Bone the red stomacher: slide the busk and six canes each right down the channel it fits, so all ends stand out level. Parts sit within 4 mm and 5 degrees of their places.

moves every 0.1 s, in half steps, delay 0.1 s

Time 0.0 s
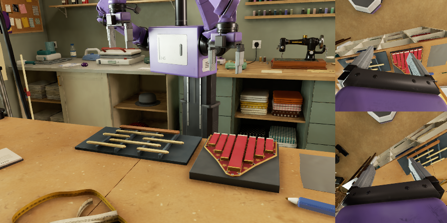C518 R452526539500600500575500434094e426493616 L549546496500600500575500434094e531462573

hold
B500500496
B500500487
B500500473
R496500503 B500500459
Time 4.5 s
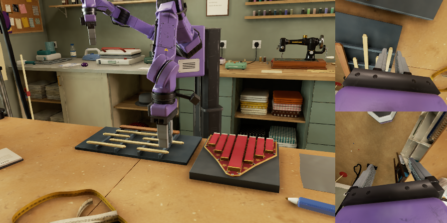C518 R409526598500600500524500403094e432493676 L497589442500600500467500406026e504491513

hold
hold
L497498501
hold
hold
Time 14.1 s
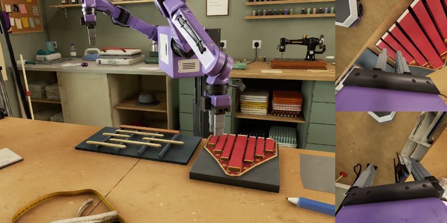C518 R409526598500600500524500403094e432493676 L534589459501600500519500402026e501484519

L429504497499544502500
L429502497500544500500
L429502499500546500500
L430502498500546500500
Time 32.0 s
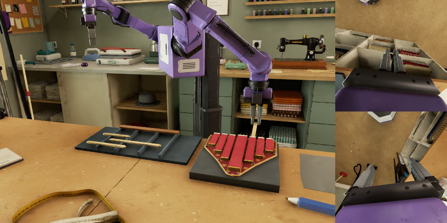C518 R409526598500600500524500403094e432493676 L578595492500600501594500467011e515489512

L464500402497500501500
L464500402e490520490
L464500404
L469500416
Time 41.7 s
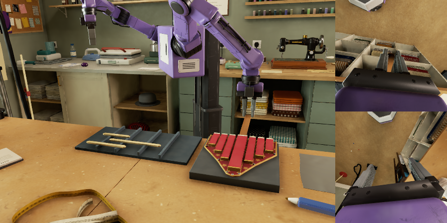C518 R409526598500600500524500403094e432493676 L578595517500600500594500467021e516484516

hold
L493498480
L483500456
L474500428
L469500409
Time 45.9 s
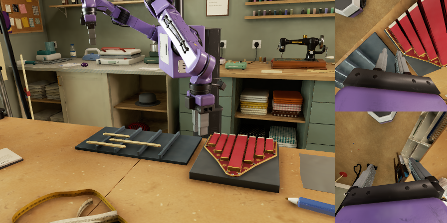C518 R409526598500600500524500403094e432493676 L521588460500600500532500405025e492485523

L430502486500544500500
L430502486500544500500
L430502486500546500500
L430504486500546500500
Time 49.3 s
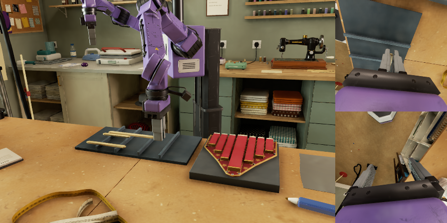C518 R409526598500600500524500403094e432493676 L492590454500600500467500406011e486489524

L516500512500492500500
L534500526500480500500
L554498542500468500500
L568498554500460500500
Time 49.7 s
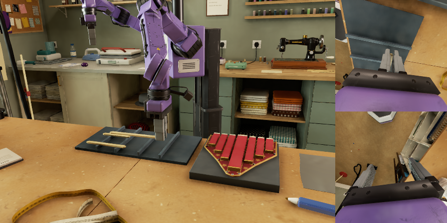C518 R409526598500600500524500403094e432493676 L495590456500600500474500404011e487486525

L579498560500456500500e508470523
L582498562500454500500e507472520
L582500562500452500500e508476518
L581500564500452500500
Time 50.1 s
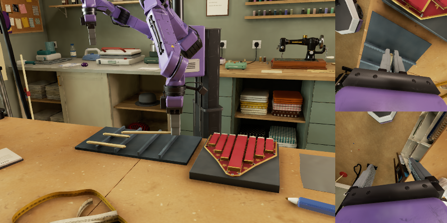C518 R409526598500600500524500403094e432493676 L508590467500600500500500400011e489481529

L581500564501452498500
L581500564503454499500
L581500564503454499500
L582500562500452500500e516486504
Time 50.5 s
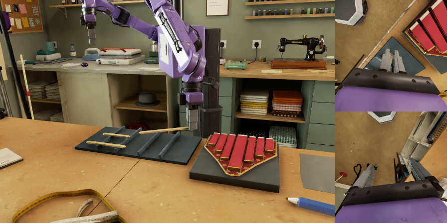C518 R409526598500600500524500403094e432493676 L522590478500600500528500404011e492477531

L582500562500452500500
L582498562500452500500
L579500563501454498500
L579500563501454498500
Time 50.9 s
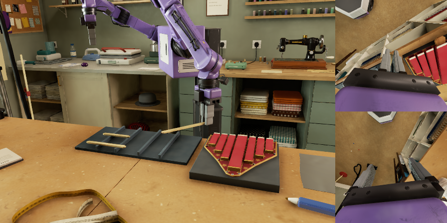C518 R409526598500600500524500403094e432493676 L536590489499600499555500416011e496475531

L581500564501454498500e525498489
L582500562500452500500e527500485
L582500562500452500500
L581500564500452500500
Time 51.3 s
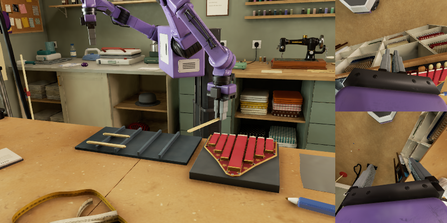C518 R409526598500600500524500403094e432493676 L551590500500600499576500435011e501474529

L579500563501454498500
L577504559501456498500
L561518543501464498500e539518467
L540534523501474498500e530530459
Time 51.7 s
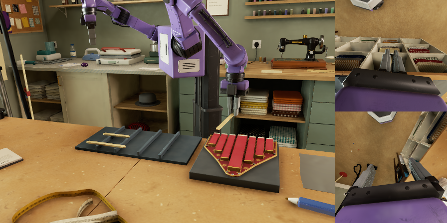C518 R409526598500600500524500403094e432493676 L564590510500600499591500458011e509475525

L517532498501484498500e511532465
L501522482e497526477
L493508475500498500500e490516490
L491502479
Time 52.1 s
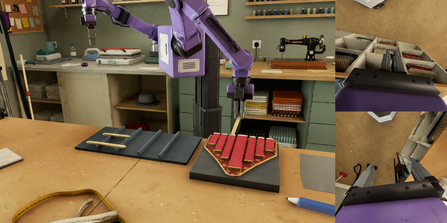C518 R409526598500600500524500403094e432493676 L567595510500600500594500467011e510480520

L494498485
hold
hold
hold
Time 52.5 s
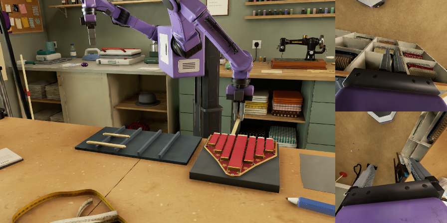C518 R409526598500600500524500403094e432493676 L566595508500600500594500467011e509480520

L500500500
L499500497
L495500481
L486500460
L477500434
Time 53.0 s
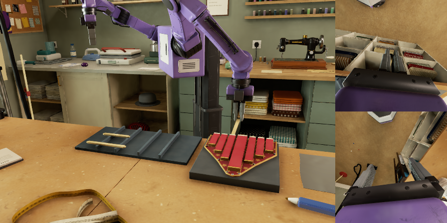C518 R409526598500600500524500403094e432493676 L566595506500600500594500467011e508481520

L469500416
L464500404
L465500400e483522486
L465500400e486526485
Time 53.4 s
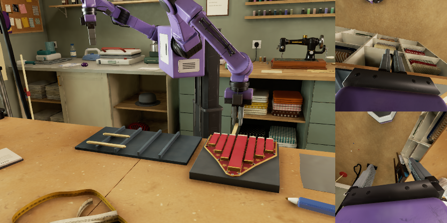C518 R409526598500600500524500403094e432493676 L561595491500600501594500467011e505484518

L465500403e489526482
L469500416e494524485
L474500432e498518487
L483500453e499514490
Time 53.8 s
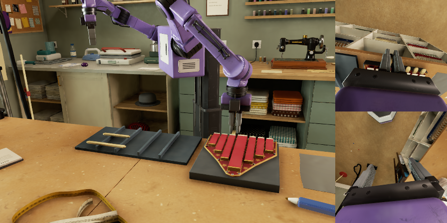C518 R409526598500600500524500403094e432493676 L555595475500600501594500467011e504488515

L488500468
hold
hold
hold
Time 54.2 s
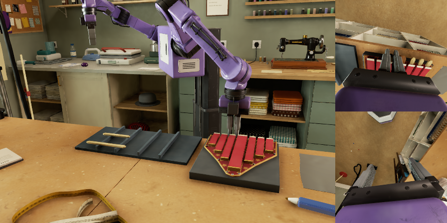C518 R409526598500600500524500403094e432493676 L553596470500600500594500467011e504489514

hold
hold
L499498497498500499510
L499498497500500500504
hold
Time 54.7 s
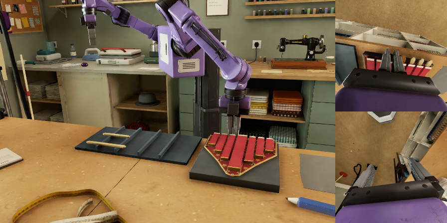C518 R409526598500600500524500403094e432493676 L553595470500600500594500467019e504489514

hold
L501488503
L502464508
L487450507500508500500
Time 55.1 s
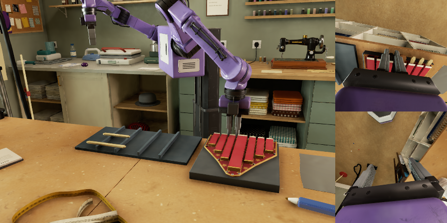C518 R409526598500600500524500403094e432493676 L553594470500600500594500467015e503488515

L458454502500522500500
L430472493500536500500
L415488489500542500500e461488529
L410498484500546500511e461494524
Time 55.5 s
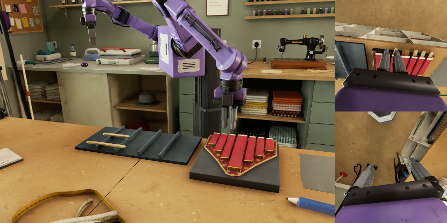C518 R409526599500600500524500403094e432493676 L546587470500600500589500454015e498484521

L409502483500546500500e465498522
L410502481500546500500e470498520
L409502483499546502500e471500518
L410502484499546502500
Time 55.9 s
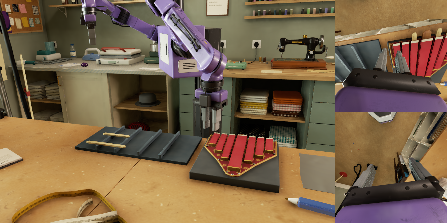C518 R409526598500600500524500403094e432493676 L530588466500600500573500431026e492484524

L410504484500544500500
L409502483500544500500
L409502483500544500500
L409502483502546501500
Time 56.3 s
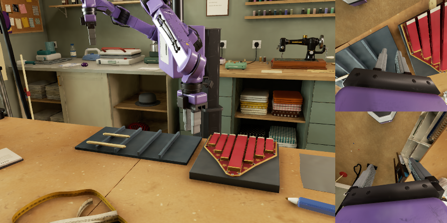C518 R409526598500600500524500403094e432493676 L514588463500600500552500414026e488484527

L409502483502546501500e477510508
L409502483499546502500e475514507
L409504483499546502500
L409504486499546502500
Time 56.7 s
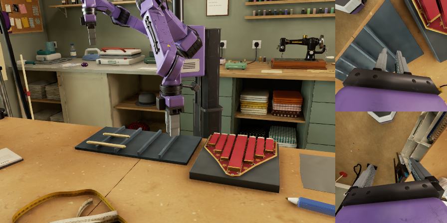C518 R409526598500600500524500403094e432493676 L498589460500600500526500403026e484486528

L410502484500544500500
L410502484500544500500
L409502483500544500500
L410502484499544502500e481524496
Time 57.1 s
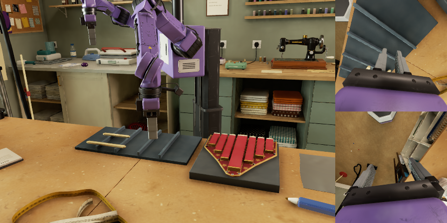C518 R409526598500600500524500403094e432493676 L482589457500600500499500400026e481489528

L410502484499544502500e481528494
L421502485499540502500e483528493
L438502488500532500500
L458502493500522500500
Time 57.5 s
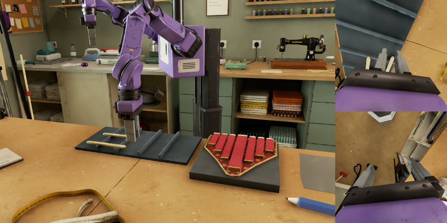C518 R409526598500600500524500403094e432493676 L468590454500600500474500404026e478494527

hold
hold
hold
hold
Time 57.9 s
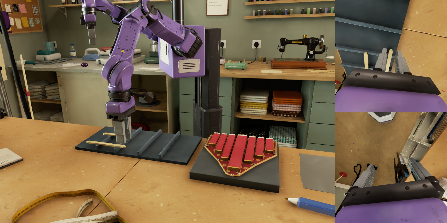C518 R409526598500600500524500403094e432493676 L464590454500600500467500406026e478495526

L500514500
L500528500
L500536500
L500534500
L500522500
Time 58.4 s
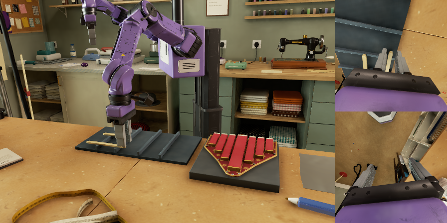C518 R409526598500600500524500403094e432493676 L464595454500600500467500406026e477498525

hold
hold
L502500501499500502474
hold
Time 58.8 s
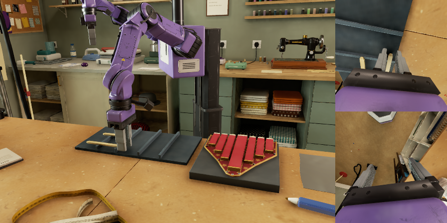C518 R409526598500600500524500403094e432493676 L464597454500600500467500406026e477499524

hold
hold
L500498500
L499484502
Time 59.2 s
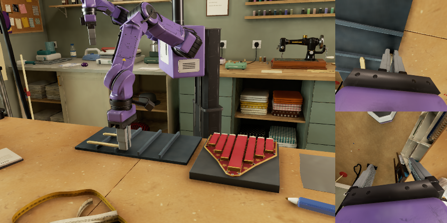C518 R409526598500600500524500403094e432493676 L464597454499600500467500406011e478498524

L499470502
L499462502
L500464500
L500476500501500498500
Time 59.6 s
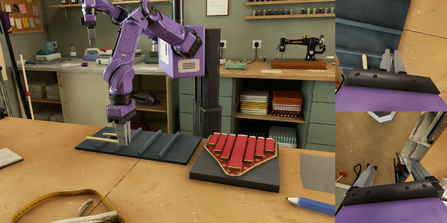C518 R409526598500600500524500403094e432493676 L464591454499600500467499406011e478495526

hold
hold
hold
hold
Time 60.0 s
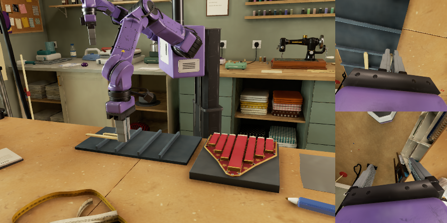C518 R409526598500600500524500403094e432493676 L464590454500600500467500406011e478495526

L521500512500492500500
L542500524500480500500e500478516
L569498536500468500500e502466524
L586498546500460500500e507458529
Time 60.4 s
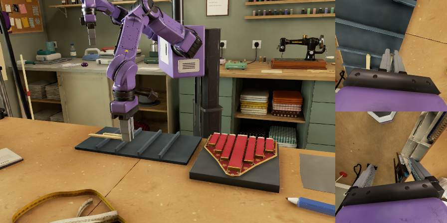C518 R409526598500600500524500403094e432493676 L470590457500600500476500403011e479492528

L596498554500456500500e512456527
L599498556500454500500e515458527
L601500557501452498500e515464522
L601500557501452498500e517468519
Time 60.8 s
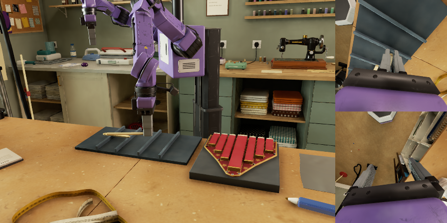C518 R409526598500600500524500403094e432493676 L487590466500600499503499400011e481484533

L599500556501452498500e519470515
L600500554500454500500e520474514
L600500554500452500500e520476509
L602500555502452501500e522480506
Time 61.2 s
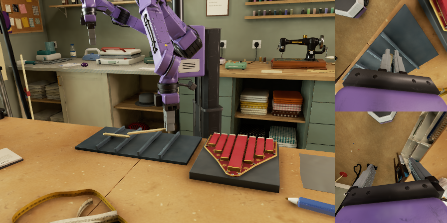C518 R409526598500600500524500403094e432493676 L504590476500600499532499405011e485479536

L601498557503452499500
L601500557501454498500
L599500556501454498500
L599500556501454498500
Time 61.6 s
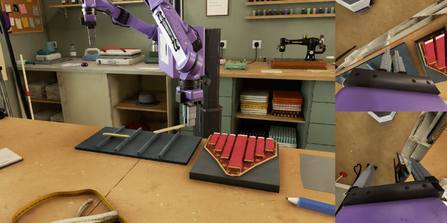C518 R409526598500600500524500403094e432493676 L521590485500600500557500418011e490475536

L600500554500452500500e528490486
L599500556500452500500e529494484
L602500555501452498500e532496479
L601500557501454498500e538498478
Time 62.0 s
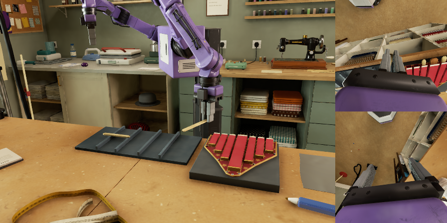C518 R409526598500600500524500403094e432493676 L539590495499600500578500438011e496474533

L599500556501454498500e540502474
L597504552500454500500e544506470
L575520538501462498500
L552534518501474498500
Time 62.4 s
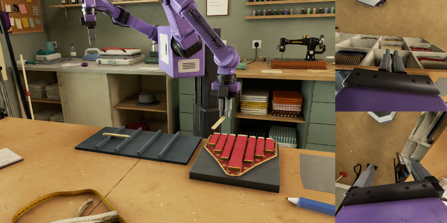C518 R409526598500600500524500403094e432493676 L555591504499600500592501461011e504474528

L524532495501486498500
L504520481
L493508475
L491502479
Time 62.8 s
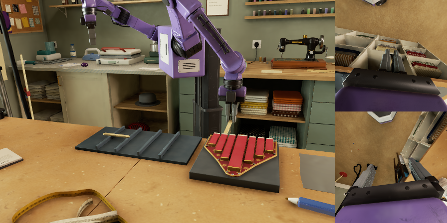C518 R409526598500600500524500403094e432493676 L558595502500600500594500467011e507477524

L493500487
hold
hold
hold
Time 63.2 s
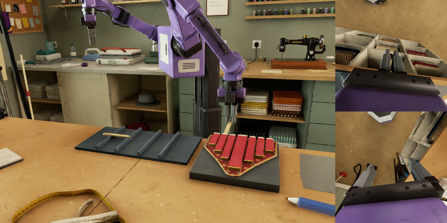C518 R409526598500600500524500403094e432493676 L557595500500600500594500467011e506478524

hold
L493500480
L486500460
L477500434
L471500417
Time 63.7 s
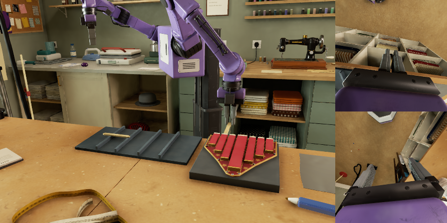C518 R409526598500600500524500403094e432493676 L555595495500600500594500467011e505479523

L466500405
L466500405e484530480
L470500419497500501500
L477500434
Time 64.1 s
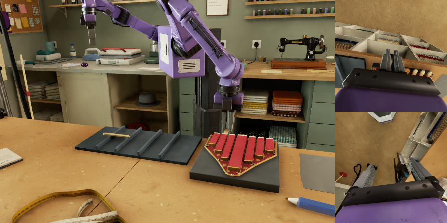C518 R409526598500600500524500403094e432493676 L550595479500600500594500467011e502484519

L484500454
L490500469
L494498483
hold
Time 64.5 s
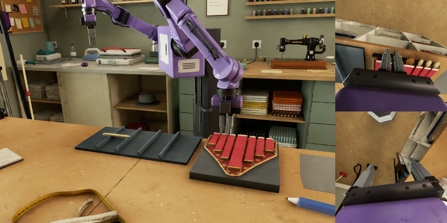C518 R409526598500600500524500403094e432493676 L547596472500600500594500467011e502486518

hold
hold
hold
L499500497500500500510
L499500497500500500504
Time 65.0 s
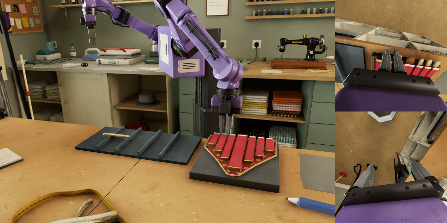C518 R409526598500600500524500403094e432493676 L547595472500600500594500467019e502486518

hold
hold
L501486503
L502462508
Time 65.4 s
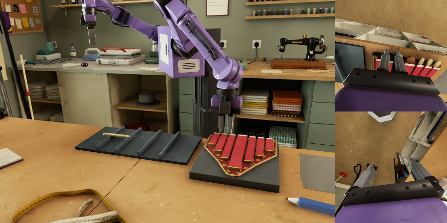C518 R409526598500600500524500403094e432493676 L547595472500600500594500467015e502486518

L487450511500508500500
L460456510500522500500
L436472508500536500500e463478537
L422488504500544500500
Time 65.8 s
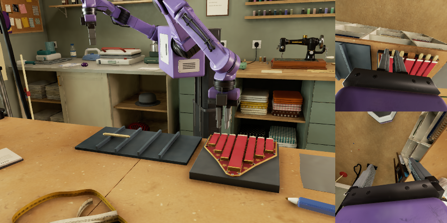C518 R409526598500600500524500403094e432493676 L542588473500600500590500457015e498481523

L417498501500546500511
L415500500500546500500
L417500501500544500500
L416502503502544501500
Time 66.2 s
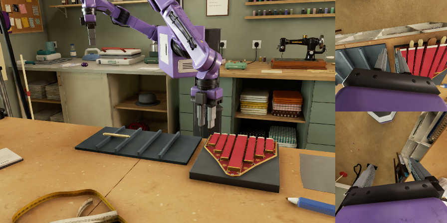C518 R409526598500600500524500403094e432493676 L527587473500600500575499434026e493479529

L416502503502544501500e473498524
L417502501500546500500e471500523
L417502501500546500500e473500524
L417502501500546500500e478498520
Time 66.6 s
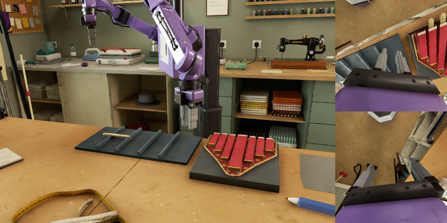C518 R409526598500600500524500403094e432493676 L513588474500600500554500416026e488479533

L417502501500546500500e480500519
L417502501499546502500e481500517
L415502500499546502500e481502517
L414502502502544501500e481504514
